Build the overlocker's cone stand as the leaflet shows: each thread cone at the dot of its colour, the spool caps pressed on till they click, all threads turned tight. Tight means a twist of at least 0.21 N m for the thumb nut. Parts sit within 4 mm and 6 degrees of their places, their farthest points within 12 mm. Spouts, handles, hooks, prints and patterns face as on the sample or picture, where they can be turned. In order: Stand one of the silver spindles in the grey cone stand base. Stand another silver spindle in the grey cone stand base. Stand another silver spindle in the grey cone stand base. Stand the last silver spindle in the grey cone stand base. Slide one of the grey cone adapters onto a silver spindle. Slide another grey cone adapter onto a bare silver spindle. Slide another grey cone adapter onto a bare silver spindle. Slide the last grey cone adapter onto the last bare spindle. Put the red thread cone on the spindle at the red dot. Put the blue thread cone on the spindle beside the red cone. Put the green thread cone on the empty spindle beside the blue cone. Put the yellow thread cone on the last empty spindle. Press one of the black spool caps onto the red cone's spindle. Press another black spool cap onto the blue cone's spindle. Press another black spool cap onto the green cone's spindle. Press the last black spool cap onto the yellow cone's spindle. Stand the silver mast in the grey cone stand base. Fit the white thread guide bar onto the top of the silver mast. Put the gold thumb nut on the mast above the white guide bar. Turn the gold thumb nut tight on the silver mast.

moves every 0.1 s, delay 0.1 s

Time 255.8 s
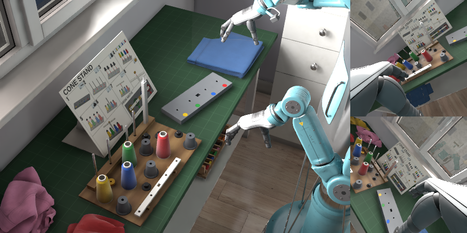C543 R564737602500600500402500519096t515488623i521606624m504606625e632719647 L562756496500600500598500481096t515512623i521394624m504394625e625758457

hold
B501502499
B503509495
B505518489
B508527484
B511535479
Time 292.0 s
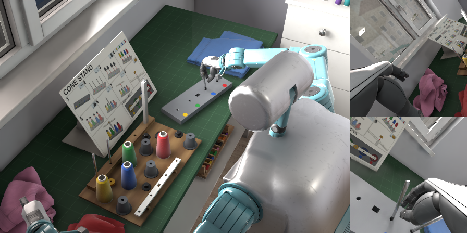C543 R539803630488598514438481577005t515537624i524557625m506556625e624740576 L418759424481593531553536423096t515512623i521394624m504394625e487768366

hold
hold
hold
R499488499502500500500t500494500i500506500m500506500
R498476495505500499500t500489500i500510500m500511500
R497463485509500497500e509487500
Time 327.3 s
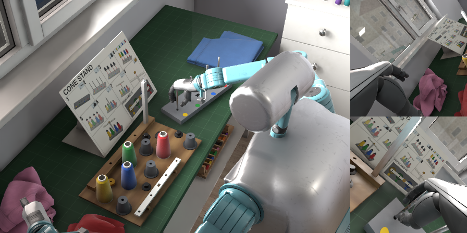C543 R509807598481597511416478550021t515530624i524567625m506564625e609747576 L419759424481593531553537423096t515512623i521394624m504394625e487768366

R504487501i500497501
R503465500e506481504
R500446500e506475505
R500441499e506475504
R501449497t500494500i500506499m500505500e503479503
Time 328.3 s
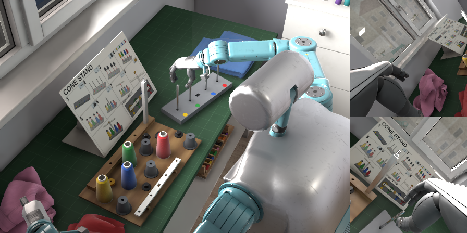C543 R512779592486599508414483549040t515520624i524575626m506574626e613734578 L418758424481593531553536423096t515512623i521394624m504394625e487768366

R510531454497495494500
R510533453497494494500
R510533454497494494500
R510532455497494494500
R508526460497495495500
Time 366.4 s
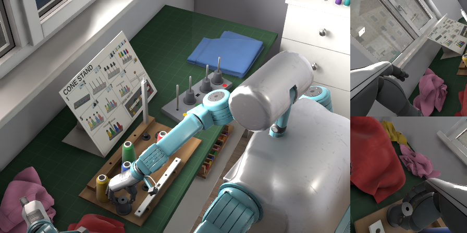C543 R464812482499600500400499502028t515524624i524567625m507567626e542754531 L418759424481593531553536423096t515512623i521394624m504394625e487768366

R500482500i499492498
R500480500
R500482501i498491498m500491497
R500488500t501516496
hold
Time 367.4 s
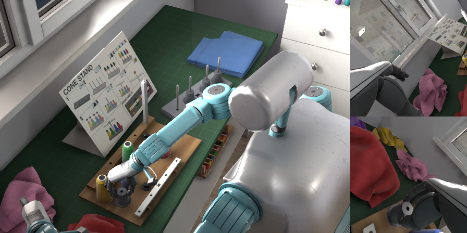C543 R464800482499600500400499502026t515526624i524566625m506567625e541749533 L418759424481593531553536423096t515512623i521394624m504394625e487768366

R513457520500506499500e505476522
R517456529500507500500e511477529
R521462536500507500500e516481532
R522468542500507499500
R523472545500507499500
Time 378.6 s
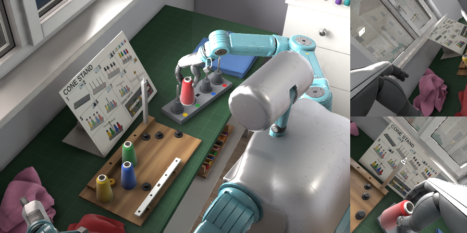C543 R519769586500600500414500551033t515523624i524571625m507570625e611733579 L418759424481593531553536423096t515512623i521394624m504394625e487768366

R526482548500512500500
R526483548500512500500e516490498
R526484549501511500500
R527486549501511500500
R527489549500512500500
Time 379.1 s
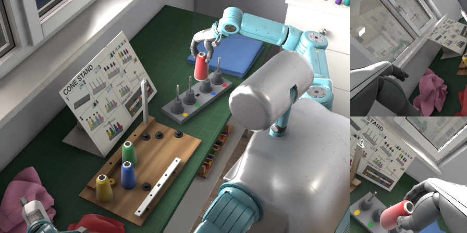C543 R533760611499600500426500567033t515523624i524571625m507570625e620728578 L418758424481593531553537423096t515512623i521394624m504394625e487768366

R527491550500512499500
R527493551501511499500
R526497549501511500500
R523503544501509500500
R519508536501506500500
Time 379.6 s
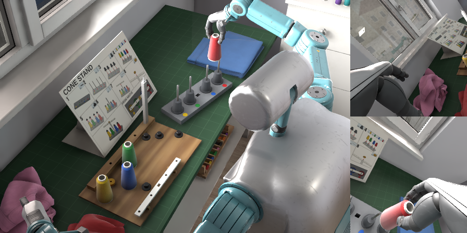C543 R547757636500600499441500581033t515523624i524571625m507570625e620727578 L418759424481593531553536423096t515512623i521394624m504394625e487768366

R512512523
R507512512
R503508505
hold
hold
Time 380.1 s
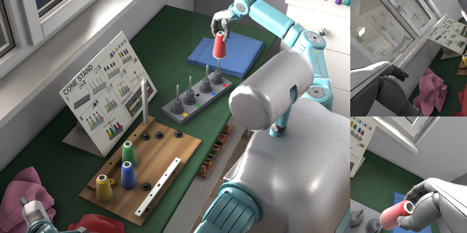C543 R551762645500600500444500583033t515523624i524571625m507570625e618729578 L418759424481593531553536423096t515512623i521394624m504394625e487768366

hold
R500509499499500501500
R500520499
R501532499499500501500e507506499
R500539500
R500545500
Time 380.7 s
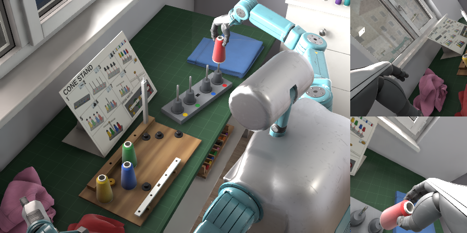C543 R551769645499600499444500583033t515523624i524571625m507570625e620731578 L418759424481593531553536423096t515512623i521394624m504394625e487768366

R500546500
R500542500
R500534500t502513497i499493498m499494498
R500525499t501504499i500498499m500498499
R500516499t500499500i500501500m500501500
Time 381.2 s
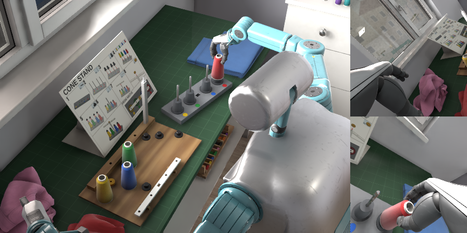C543 R551791645498600499444500583033t515523624i524571625m507570625e620737577 L418758424481593531553536423096t515512623i521394624m504394625e487768366

R500508500i500501500
Rt500499500i500502500m500502500
Rt500498500i500502500m500503500
Rt500494500i500506500m500506500
Rt500493500i500506500m500507500
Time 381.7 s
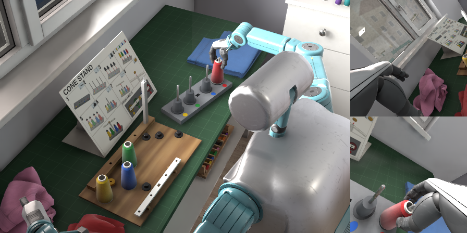C543 R551795645498600499444500583038t515520624i524573625m507573625e619738577 L418759424481593531553536423096t515512623i521394624m504394625e487768366

R500494500t500495500m500505500
R500484500m500502500
R500472500
R500463499
R495463493
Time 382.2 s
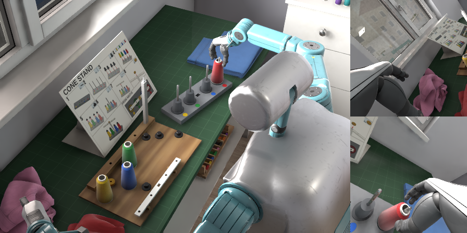C543 R551789645498600499444500583050t515514624i524579625m507579625e620737577 L418759424481593531553536423096t515512623i521394624m504394625e487768366

R489471483500499500500
R482482471500495500500e505491500
R477490461500491500500
R472496454500489500500
R471500452500488500500
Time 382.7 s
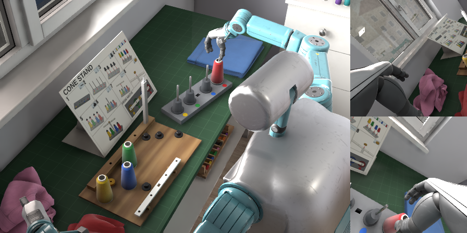C543 R545776634498600499439499579050t515514624i524579625m507579625e623732577 L418758424481593531553536423096t515512623i521394624m504394625e487768366

R470502452500487500500
R471503452499487500500
R470504451499488500500
R470505452500488500500
R471505452500487500500e484503502
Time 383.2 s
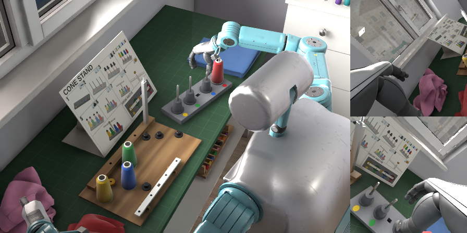C543 R530777609499600499423499564050t515514624i524579625m507579625e620734578 L418759424481593531553536423096t515512623i521394624m504394625e487768366

R471506453500487500500e481502502
R471505453500488500500
R471506452500488500500
R471506452500488500500
R471506452499487500500
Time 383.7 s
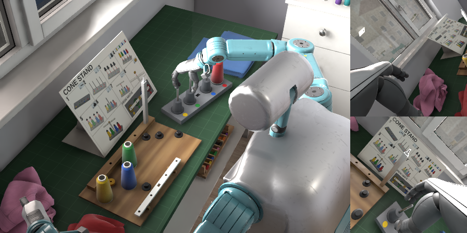C543 R514780585499600500411499545050t515514624i524579625m507579625e610736578 L418759424481593531553536423096t515512623i521394624m504394625e487768366

R470506452500487500500
R470506453500488500500e466505496
R471506453500488500500e465503494
R471505453500488500500
R471505452500487500500
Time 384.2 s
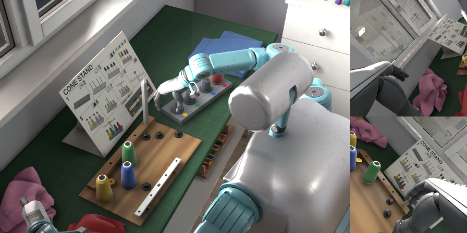C543 R499783560499600500403500525050t515514624i524579625m507579625e593740577 L418759424481593531553536423096t515512623i521394624m504394625e487768366

R471506452500487500500
R471505453500488500500
R471505452500488500500e462503482
R471504452500488501500e463501480
R471504452500488501500
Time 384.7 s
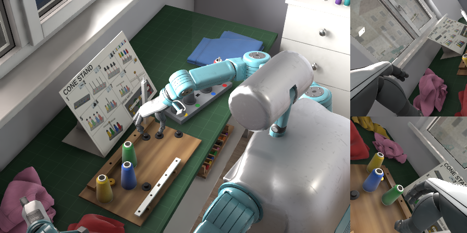C543 R484786535500600500400500502050t515514624i524579625m507579625e573743569 L418759424481593531553536423096t515512623i521394624m504394625e487768366

R471504453500489500500
R472503454500491500500
R475502460500494501500
R482501470
R489501482
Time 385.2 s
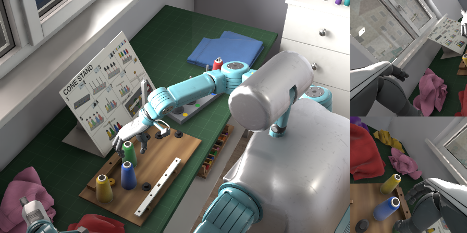C543 R470787512500600500401500485050t515514624i524579625m507579625e555744555 L418759424481593531553536423096t515512623i521394624m504394625e487768366

hold
hold
hold
R500500500
R500501500
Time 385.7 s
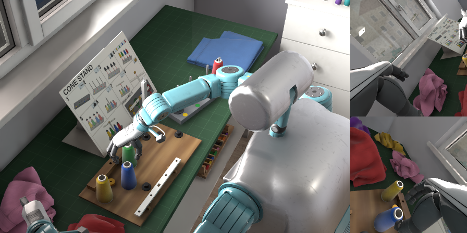C543 R467788507499600500401499485050t515514624i524579625m507579625e551744552 L418759424481593531553536423096t515512623i521394624m504394625e487768366

R500508500
R500515501
R500522501e501508499
R500525501t500504500i500497500m500497500e501509498
R500522500t500506500i500495500m500495500
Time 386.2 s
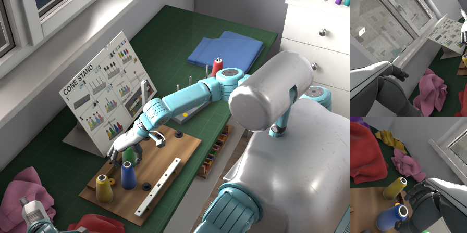C543 R467794507499600500401499485050t515514624i524579625m507579625e552747551 L418759424481593531553536423096t515512623i521394624m504394625e487768366

R500516500m500495500
R500508500t500505500i500495500m500495500
Rt500504500i500495500m500495500
Rt500504500i500495500m500495500
Rt500499500i500495500m499500500
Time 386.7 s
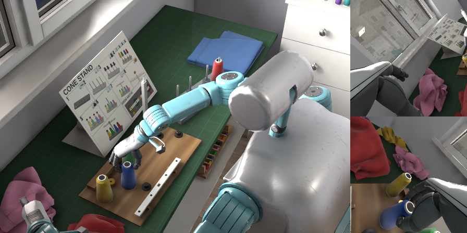C543 R467800507499600500401499485036t515521625i524572625m507572625e552750551 L418759424481593531553536423096t515512623i521394624m504394625e487768366

R500499500t500504499i499499499m500499499
R500497500t501511498i499497499m500496499
R500489500t501517497i499495499m500493498
R500482500t501514497i499494499
R500479500t501514497i499492499m500492498
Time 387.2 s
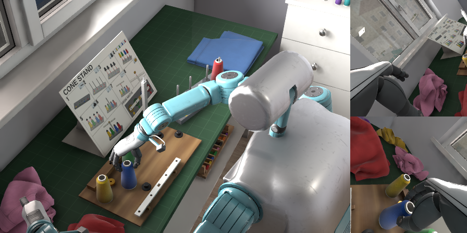C543 R467797507499600500401499485033t516523624i524571625m506571625e552749551 L418759424481593531553536423096t515512623i521394624m504394625e487768366

R500481500t501515496i499491498m500491497
R500488500t501516496m500490497
hold
hold
hold
R502490501
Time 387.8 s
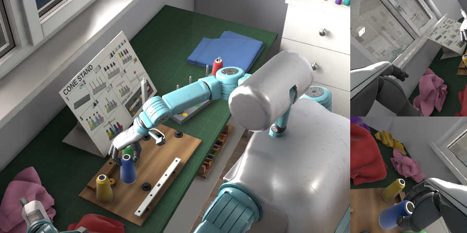C543 R467791507499600500401499485033t516523624i524570625m507571625e552746552 L418759424481593531553536423096t515512623i521394624m504394625e487768366

R505478504
R512468513500504500500
R520465523500508500500e515480521
R528469532500511499500e524482527
R532476537500512499500e530487528
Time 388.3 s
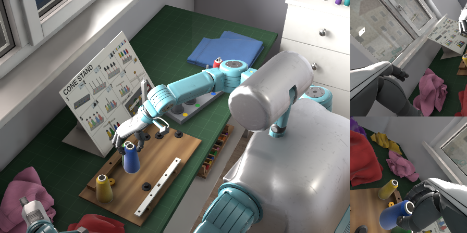C543 R471780512499600500401499490033t516523624i524570625m507571625e555740557 L418759424481593531553536423096t515512623i521394624m504394625e487768366

R533483541500513500500e535492527
R534486543500512500500e537493525
R534488544500512499500e539494523
R533490545500512499500e539495520
R531492545500512499500e540495518
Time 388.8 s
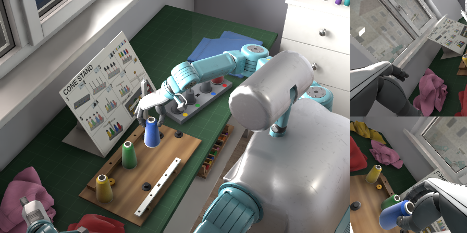C543 R488770533499600500401499512033t516523624i524570625m507571625e573735571 L418759424481593531553537423096t515512623i521394624m504394625e487768366

R531493546500512500500e540495515
R530493547500512500500e540495512
R530492547500512500500e539495509
R529493547500512499500e536495506
R528494548500512499500e535495504
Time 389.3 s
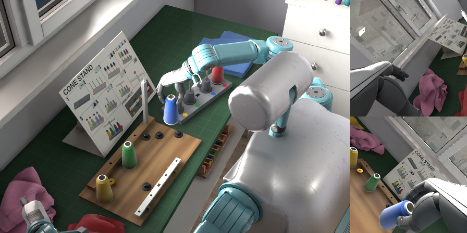C543 R504766557499600500406499533033t516523624i524570625m507571625e594733578 L418758424481593531553537423096t515512623i521394624m504394625e487768366

R527493549500512500500e532495502
R527493549500512500500e531495501
R526494549500512500500
R525493550500512500500
R524493550500512499500
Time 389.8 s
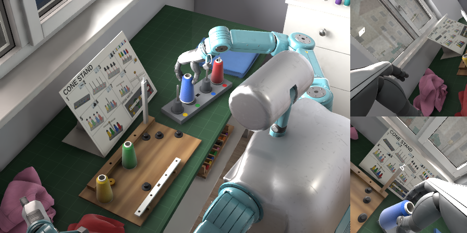C543 R519763582499600500415499552033t516523624i524570625m507571625e611731579 L418759424481593531553536423096t515512623i521394624m504394625e487768366

R523493551500512499500
R522493551501512500500
R522493551501512500500
R521495551500512500500
R519496551500512500500
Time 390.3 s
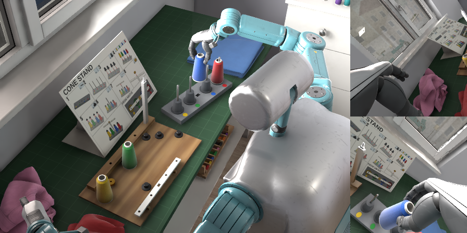C543 R531760609500600500428500569033t516523624i524570625m507571625e618729578 L418759424481593531553536423096t515512623i521394624m504394625e487768366

R516499546501509500500e497496501
R513502538
R508506526
R504508515
R501506506500501500500
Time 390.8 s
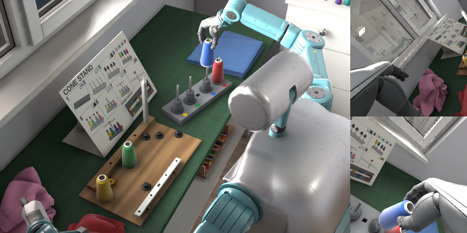C543 R538760630500600500437500578033t516523624i524570625m507571625e617729579 L418759424481593531553536423096t515512623i521394624m504394625e487768366

hold
hold
hold
R500510499501500499500
R500521499502500499500
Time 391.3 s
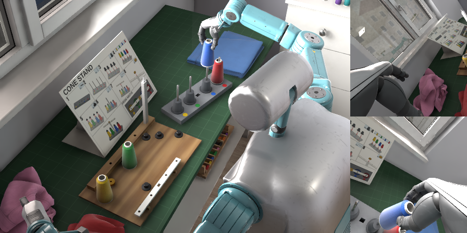C543 R539762631500600500437500578033t516523624i524570625m507571625e617729579 L418759424481593531553536423096t515512623i521394624m504394625e487768366

R500532499
R500539500
R500545500
R500546500
R500542500
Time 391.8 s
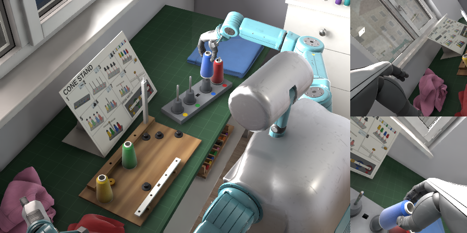C543 R539778631501600501437499578033t516523624i524570625m507571625e618734578 L418759424481593531553536423096t515512623i521394624m504394625e487768366

R500535500t500513497i499494499m499493498
R499525500t500504499i500498499m500498499
R499516499t500499500i500501500m500501500
R500508499t500499500
Rt500499500i500502500m500502500
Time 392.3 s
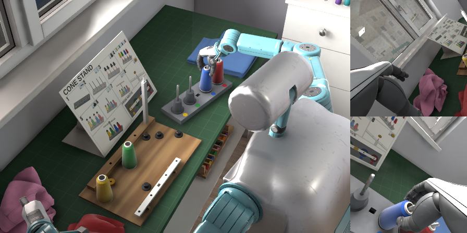C543 R538795631500600501437499578035t515521624i524571625m506571625e618740577 L418759424481593531553536423096t515512623i521394624m504394625e487768366

Rt500498500i500503500m500502500
Rt500494500i500506500m500506500
Rt500493500i500506500m500506500
R500495501t500495500e499495501
R500485501t500498500
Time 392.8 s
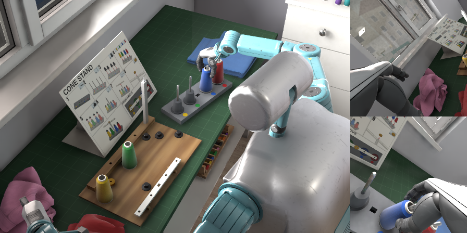C543 R539795631500600501437499578046t515516624i524577625m507577625e618740577 L418759424481593531553536423096t515512623i521394624m504394625e487768366

R500473500
R499464498
R497462493500499500500
R494469483500497500500
R489480471500494500500
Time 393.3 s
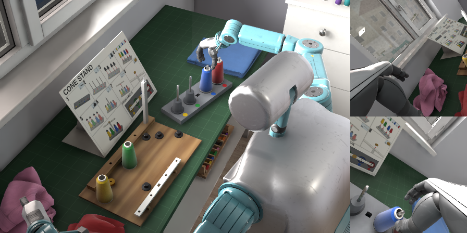C543 R538782630500600502437499578050t515514624i524579625m507579625e619735578 L418759424481593531553536423096t515512623i521394624m504394625e487768366

R483490459499491500500
R478497452499489500500
R475502450500488500500e494500501
R474504450500488500500e488500502
R473505451499488500500
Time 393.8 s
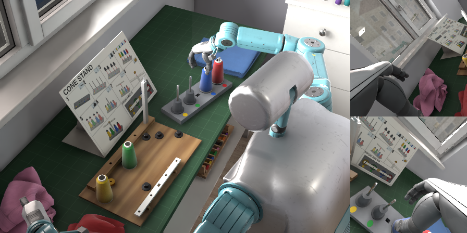C543 R529777610500600502426499567050t515514624i524579625m507579625e619734578 L418759424481593531553536423096t515512623i521394624m504394625e487768366

R472507452499488500500
R471507453499488500500
R470507453499488500500
R469507454499488500500
R468508455500488500500e468505498
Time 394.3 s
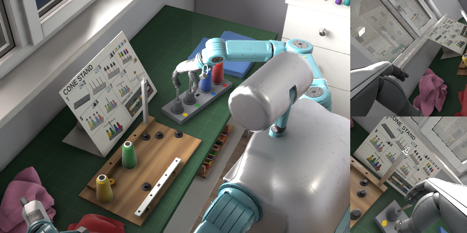C543 R514780585500600501413500550050t515514624i524579625m507579625e609737579 L418758424481593531553536423096t515512623i521394624m504394625e487768366

R467508456500488500500
R466507456500488500500
R465507457499488500500
R464507458499488500500
R463507459500487501500
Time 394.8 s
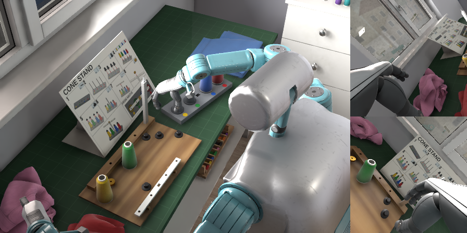C543 R497783562500600501405500530050t515514624i524579625m507579625e590741576 L418759424481593531553536423096t515512623i521394624m504394625e487768366

R462507460500487501500e460503484
R461506461500488501500e459502481
R461504462500489500500e459501478
R461505463500490500500e460502475
R465503468500493501500e466501476
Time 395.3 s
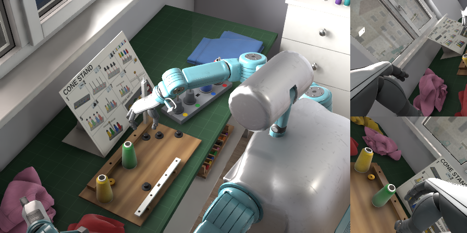C543 R477787541500600500400500508050t515514624i524579625m507579625e569743567 L418759424481593531553536423096t515512623i521394624m504394625e487768366

R474502475e475500480
R485501484
R494500493
hold
R500500501
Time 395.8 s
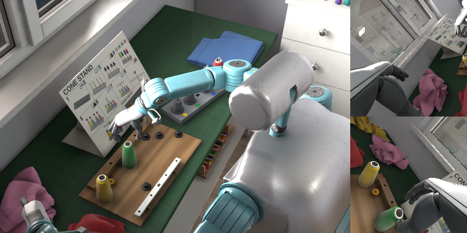C543 R466788530500600500400500502050t515514624i524579625m507579625e557743558 L418759424481593531553536423096t515512623i521394624m504394625e487768366

hold
R500501500
R500507501
R499514501
R499521501
R499525500t500503500i500498500m500498500
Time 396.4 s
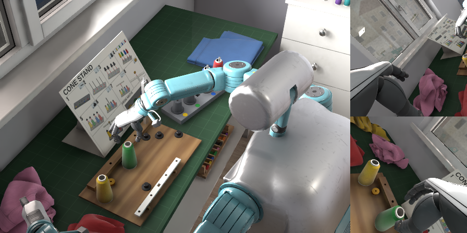C543 R466790530499600500400499502050t515514624i524579625m507579625e558744558 L418759424481593531553536423096t515512623i521394624m504394625e487768366

R500522500t500506500i500495500m500495500
R500516500
R500508500t500505500i500495500m500495500
Rt500504500i500495500m500495500
Rt500504500m500495500
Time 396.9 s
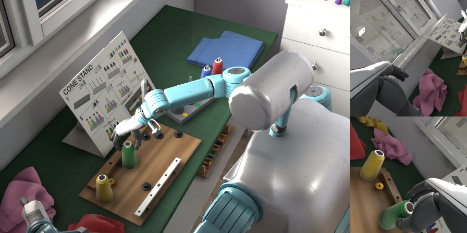C543 R465800530499600500400499502039t515519624i524574625m507574625e558749556 L418759424481593531553536423096t515512623i521394624m504394625e487768366

Rt499500500i500495500m500495500
R500499500t500503500i499499500m500499500
R500497500t501510498i499497499m500497498
R500490500t502517497i499495499m500495498
R500483500t501518496i499493499m500493498
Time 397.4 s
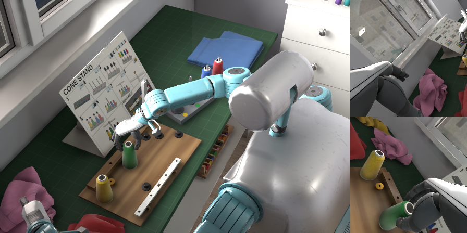C543 R465800530499600500400499502035t515521625i524570625m507571625e558749556 L418759424481593531553536423096t515512623i521394624m504394625e487768366

R500479500t501517496i499491498m499491498
R500480500i499490498m499490497
R500487500
hold
hold
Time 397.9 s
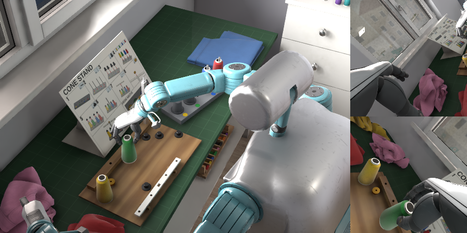C543 R465791530499600500400499502032t515523624i524570625m506570625e558745558 L418759424481593531553536423096t515512623i521394624m504394625e487768366

hold
R502490504
R506479508500501500500e505487509
R513468519499505500500e511483515
R520465529499509499500e519482519
